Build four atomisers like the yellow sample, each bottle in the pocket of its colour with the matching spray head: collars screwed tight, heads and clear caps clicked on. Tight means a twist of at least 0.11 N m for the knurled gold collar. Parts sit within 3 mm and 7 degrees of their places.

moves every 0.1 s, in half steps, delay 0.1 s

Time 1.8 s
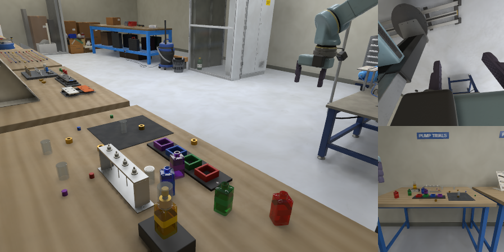C522 R610554472499600500436499577072e642468405

hold
B500498499
B500492495
B500483491
B500474486
B500466482
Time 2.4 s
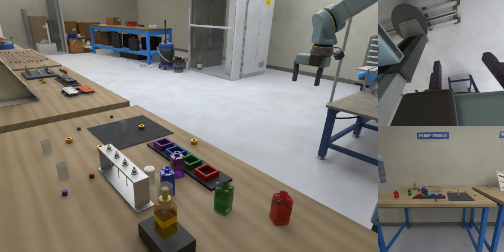C522 R608554477499600500438499578072e640468408

B500459478
B501452474
B503446471
B504441468
B506438466
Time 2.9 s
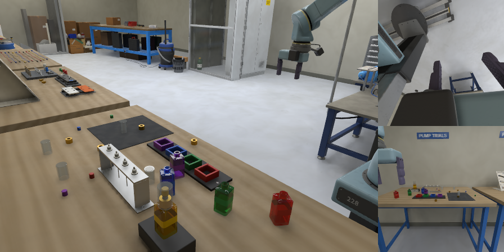C522 R600554503499600500445499584072e626468430

B508434464
B509433464
B512432463
B514433463
B515434464
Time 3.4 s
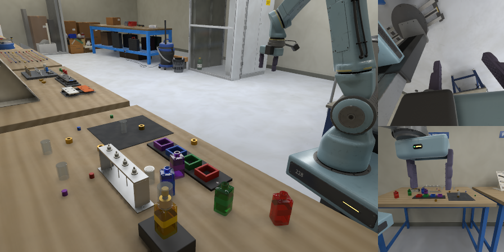C522 R588554539499600500457499590072e605468463

B516438466
B517441467
B517447469
B517453473
B516459476
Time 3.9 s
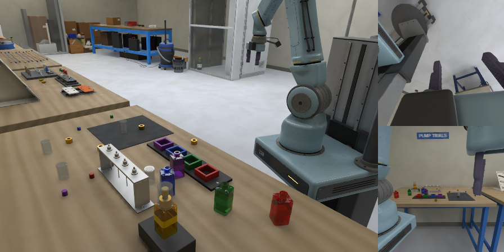C522 R579554571499600500469499595072e585468495

B514465480
B511473484
B508481489
B505489493
B502496497
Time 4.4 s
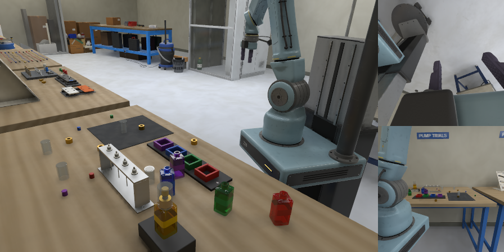C522 R574554586499600500475499597072e575468511

hold
hold
hold
R498500499
R487502493
R471504487
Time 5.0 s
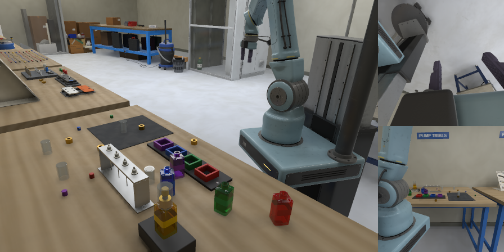C522 R574554586499600501476499597072e574468512

R444506473
R423508460
R413510448
R411512441
R413512435
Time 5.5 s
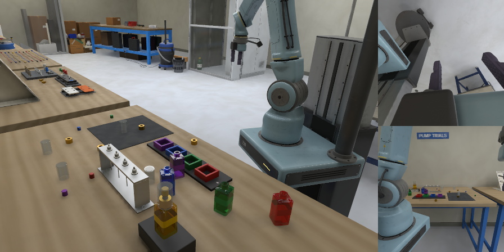C522 R558556578499600501476499597072e573466507

R416510432
R421510425500502500500
R424512422
R429510419
R432512416500500500474
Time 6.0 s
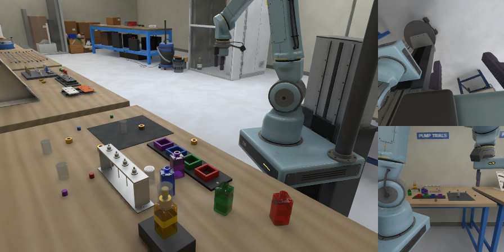C522 R535559558500600501476499597072e572465499

R438510412
R441510409500502500500
R444510406
R450512403
R456510404499502502500
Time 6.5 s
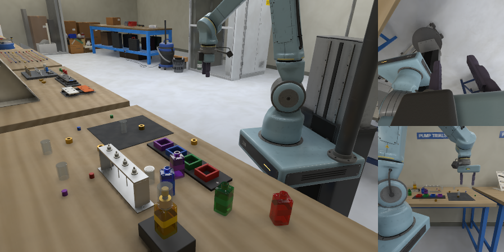C522 R518562533500600501477499597046e572464493

R459510400
R464510398500502500500
R469512396
R474512395500502500500
R478510395
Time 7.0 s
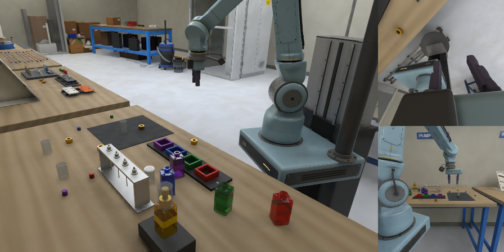C522 R507565506500600501479499598046e570465487

R483510394498502499500
R488512392
R492512391499502502500
R496510392
R502510393500502500500
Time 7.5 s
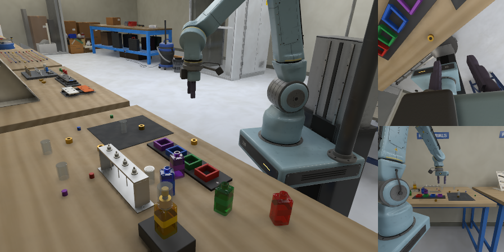C522 R503568476500600501481499598046e567465481

R507512392500504500500
R511512391
R515512393
R521510395498502499500
R527512395
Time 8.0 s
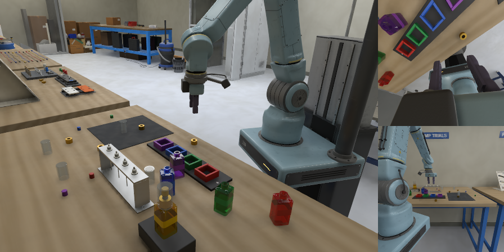C522 R505571446500600501483499599046e562467472

R533512397
R534512398
R540512400500502500500
R545514399
R550514403
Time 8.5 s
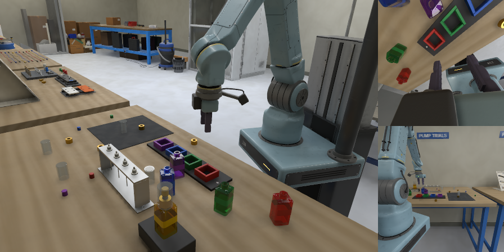C522 R515574417500600501485499599046e560470460

R555514407
R560514409497502501500
R563514412
R566516415
R569516419
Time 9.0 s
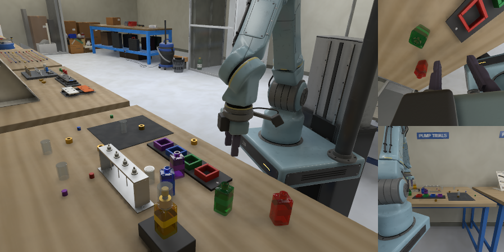C522 R530578392500600500486500599046e562475446

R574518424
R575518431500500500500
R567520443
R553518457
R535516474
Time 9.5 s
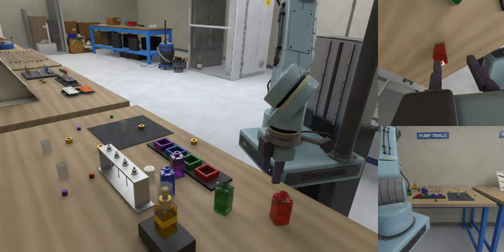C522 R550583372500600501486499599046e567480432

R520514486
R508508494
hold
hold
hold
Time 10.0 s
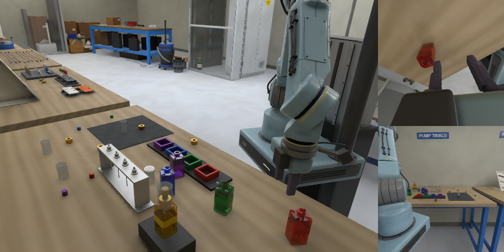C522 R555586368500600500486500599046e569482428

R501494490
R506486477500502500500
R513480458500504500500
R518480443500504500500
R518496445500504500500
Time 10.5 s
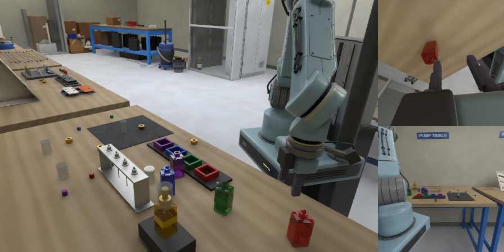C522 R557583363500600500488500599046e570483427

R514514456500504500500
R507520475
R501518490
hold
R500504500
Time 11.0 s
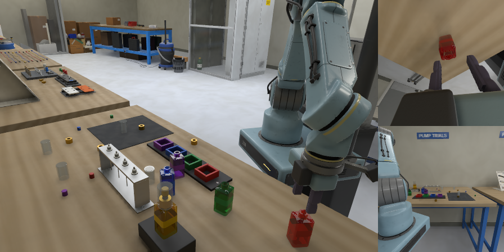C522 R560586353500600501490499599046e571488419

R500502500500502500500
hold
hold
R501502496
R503506492
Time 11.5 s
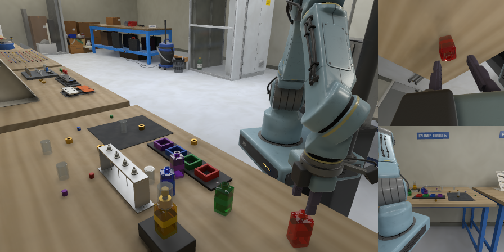C522 R560586353500600501491500600046e571489419

R504512495
R503518499
R500530500
R500540500
R499540502
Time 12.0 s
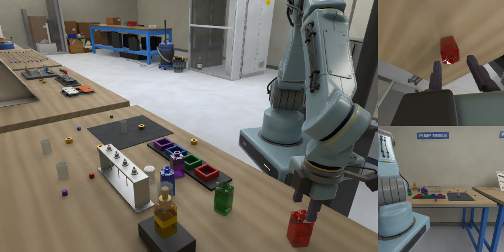C522 R560590352500600501491499600046e571491417

R501534503
R499522502
R500512500
R500504500
hold
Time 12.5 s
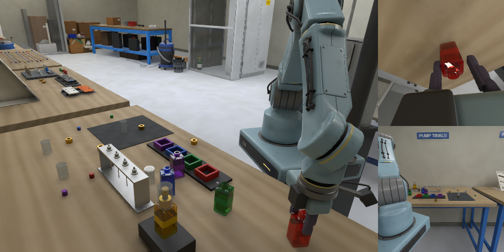C522 R560598353500600501491499600046e570494414

R500500500497500501481
hold
R500500500500500500500
hold
hold
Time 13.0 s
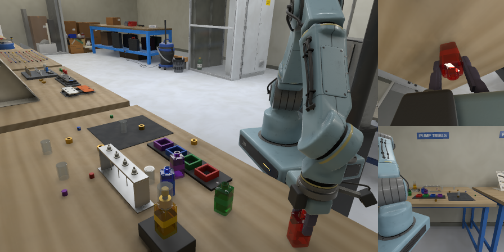C522 R560598353500600500491500600036e570494414

hold
hold
hold
R499486502
R495468507
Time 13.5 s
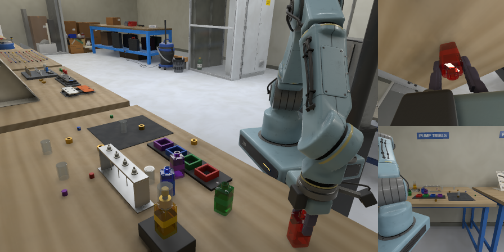C522 R560598353500600500491500600035e570494414

R479450529500496500500
R463440550500494500500
R449444571501490498500
R442454579503484499500
R436462583502480501500
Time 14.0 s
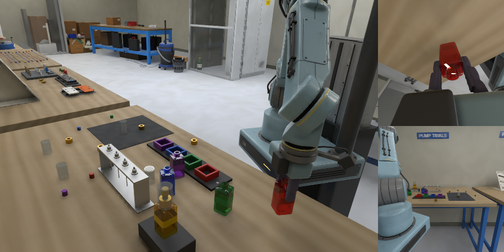C522 R551585365500600500484500599035e568484426

R437468586500476500500
R437476588500472500500
R437482588500468500500
R437486588502468501500
R434492589502470501500
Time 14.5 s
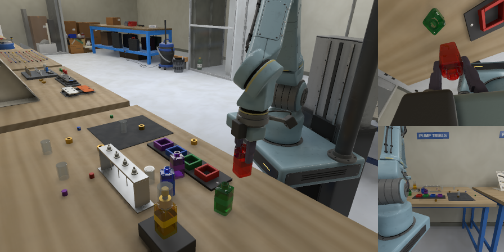C522 R534578389500600499459501591035e562475444

R437504588501472498500
R441516583501476498500
R450528567500480500500
R467538545502486501500
R483534524502492501500
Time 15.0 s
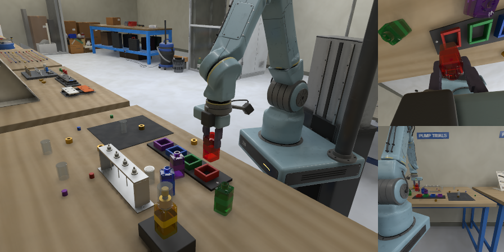C522 R518582410501600500440501580035e555473456

R492524510499494502500
R499512504
R500504500
hold
hold
R501502496
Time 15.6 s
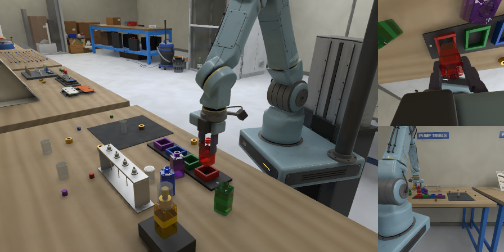C522 R516586412500600500437500577035e552475455

R502506494500502500500
R502516494
R501526498
R500528500
R500524500
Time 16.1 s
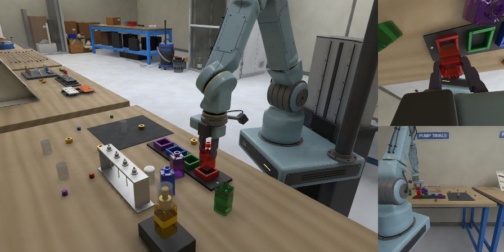C522 R517590411500600500437500578035e550476453

R500522500
R500524500
R500518500
R500510500500500500511
hold
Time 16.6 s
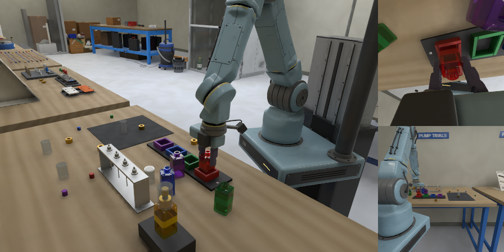C522 R517596411500600500438500578035e547479450

hold
hold
hold
hold
R503486499
R504468495
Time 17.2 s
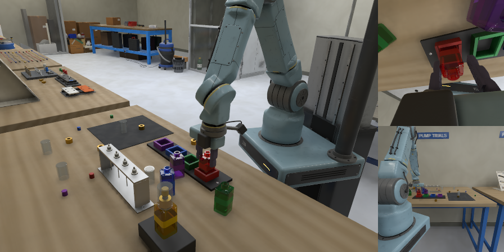C522 R517596411500600500437500578046e546479449

R503444491
R504428482500498500500
R511432457500494500500
R520450433500490500500
R523476417501486498500
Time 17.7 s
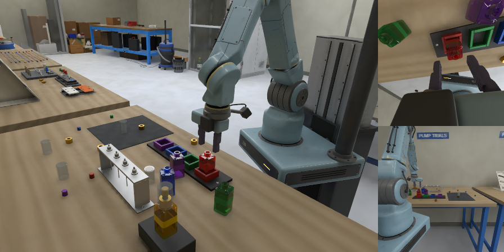C522 R518581406500600499436500577046e554474454

R525494411501482498500
R523512413500482500500
R522524421499480502500
R517532440500482500500
R513532458500488500500
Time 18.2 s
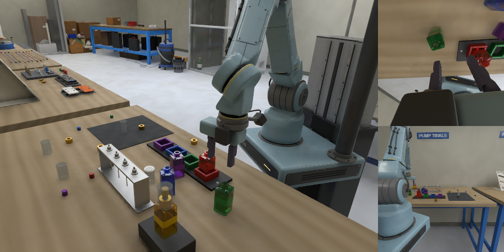C522 R525581383500600500424500565046e553480442

R506526477500492500500
R503518491500494500500
R501510498
hold
hold
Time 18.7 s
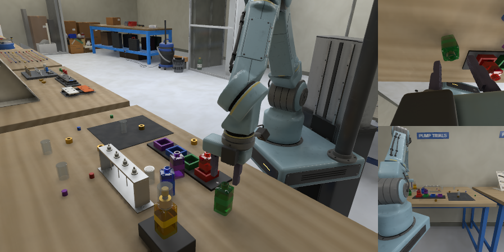C522 R527587377500600500419500559046e551484436

hold
R497510501500502500500
R497524503
R497534501498502499500
R500538500
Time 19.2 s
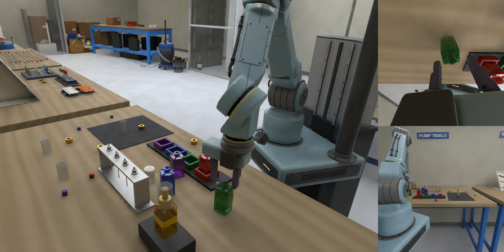C522 R526590377500600500420500560046e550485435

R497534501
R497530501
R499520502
R500512500
hold
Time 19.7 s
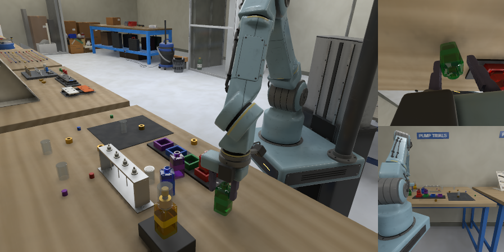C522 R526598378500600500420500560046e547489431

hold
R500500500500500500481
hold
hold
hold
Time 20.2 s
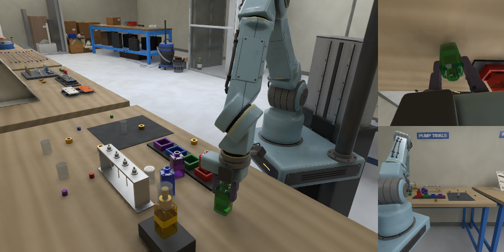C522 R526599378500600500420500560036e547489431

hold
hold
hold
hold
R499484502
R498468506500500500490
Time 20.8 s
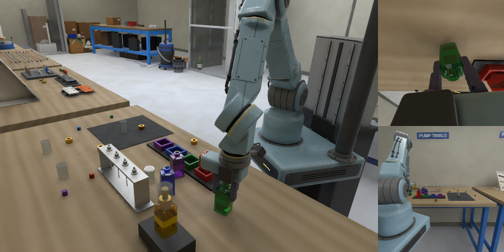C522 R526598378500600500420500560035e547489431

R493448521500502500500
R485434537
R476432555500504500500
R469436568502506501500
R467444575502508501500
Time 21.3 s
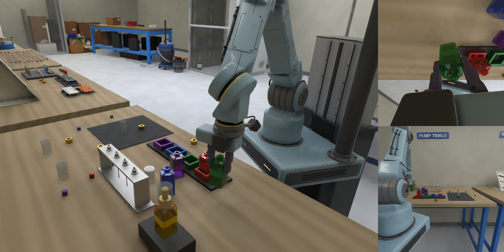C522 R522583387500600499422500563035e550481442

R465450579500510500500
R464462583500512500500
R463472586501512498500
R462490588501512498500
R462508588502512501500
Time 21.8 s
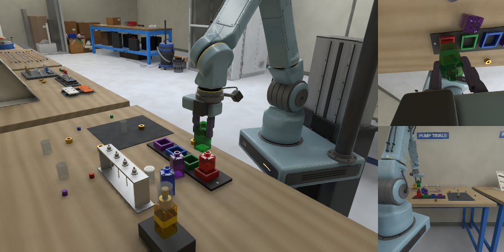C522 R512572410500600499429501570035e555473458

R467534573502512501500
R476556555500510500500
R483564534500508500500
R492556516
R498538506500504500500
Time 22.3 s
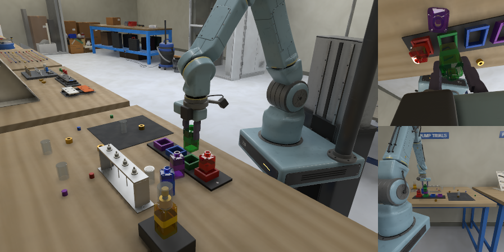C522 R505584426500600500436500577035e549474462

R501524503
R500510500
hold
hold
hold
R500506500
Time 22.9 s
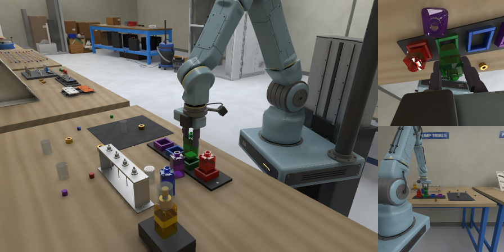C522 R505589426501600500437500577035e546476460

R500514500499502502500
R501520498
R501522498
R500524500
R500524500
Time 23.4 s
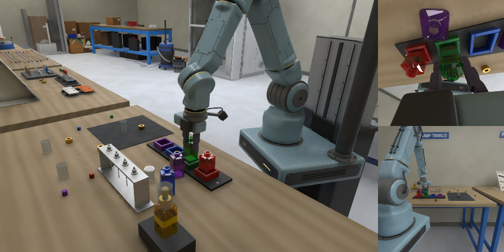C522 R505593426500600500437500578035e544478459

R500516500
R500510500500500500511
hold
hold
hold
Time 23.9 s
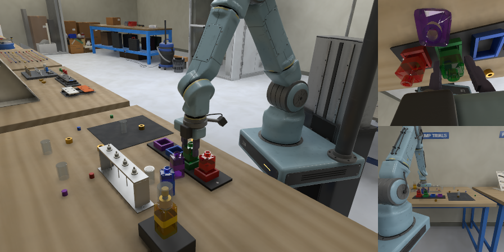C522 R505597426500600500437500578046e541479457

hold
hold
R501484498
R501468496
R498456489500502500500
R489452477500504500500
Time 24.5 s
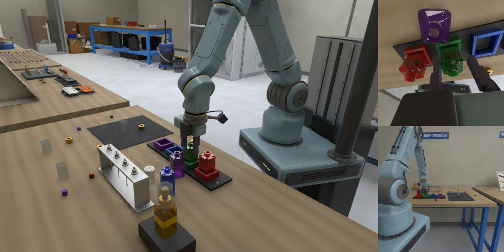C522 R505593425500600500437500578046e543478458

R476458453500508500500
R465466430500514500500
R459480418501522498500
R458490417500528500500
R457498419499532502500
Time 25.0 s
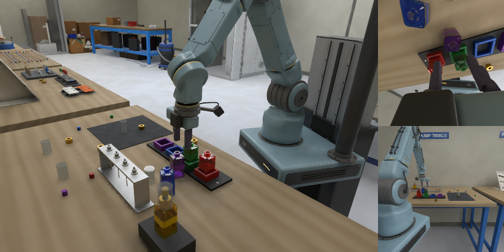C522 R498583411500600500447500585046e544479454

R462506423500534500500
R469516438500530500500
R478524456500522500500
R487522476499514502500
R495516490499508502500
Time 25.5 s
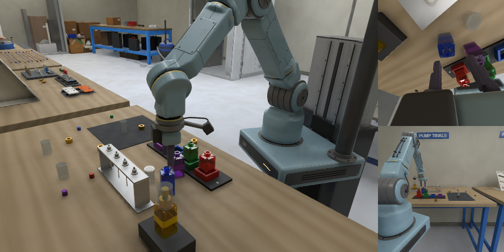C522 R489586393500600500472500596046e538489440

R499508497
hold
hold
hold
R499510502500502500500
